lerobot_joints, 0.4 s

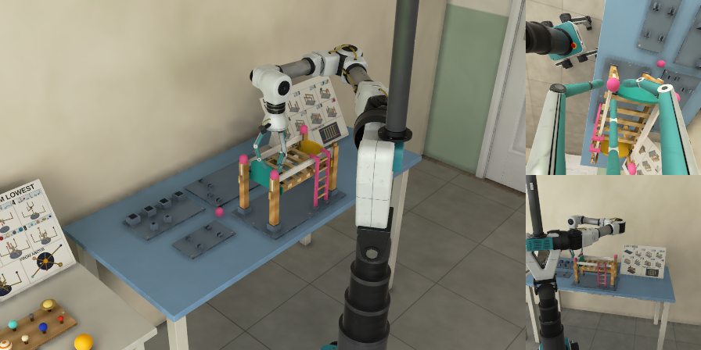R joints 104 71 -96 126 -84 93 -78, 360 -253 260, 1 0 -100, 68 -73 1, 42, tips 0 -27 200, 24 13 199, -24 14 200. Torso joints 381. Base. Camera -35 1464 1296, 21 -83 -52, -97 -25 0
{"j1.pos": 104.4, "j2.pos": 71.2, "j3.pos": -96.0, "j4.pos": 125.9, "j5.pos": -83.5, "j6.pos": 92.7, "j7.pos": -78.5, "grip.pos": 24, "thumb_x.pos": 0.0, "thumb_y.pos": -27.5, "thumb_z.pos": 200.0, "index_x.pos": 23.5, "index_y.pos": 13.5, "index_z.pos": 199.4, "middle_x.pos": -23.9, "middle_y.pos": 13.9, "middle_z.pos": 199.8, "t1.pos": 381.0, "forward.pos": 0.0, "left.pos": 0.0, "turn_left.pos": 0.0}

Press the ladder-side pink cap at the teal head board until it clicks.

{"j1.pos": 104.3, "j2.pos": 71.0, "j3.pos": -96.0, "j4.pos": 125.5, "j5.pos": -83.2, "j6.pos": 93.0, "j7.pos": -78.7, "grip.pos": 22, "thumb_x.pos": 0.0, "thumb_y.pos": -22.4, "thumb_z.pos": 200.0, "index_x.pos": 19.6, "index_y.pos": 11.0, "index_z.pos": 199.4, "middle_x.pos": -19.5, "middle_y.pos": 11.5, "middle_z.pos": 199.8, "t1.pos": 381.0, "forward.pos": 0.1, "left.pos": 0.1, "turn_left.pos": 0.0}
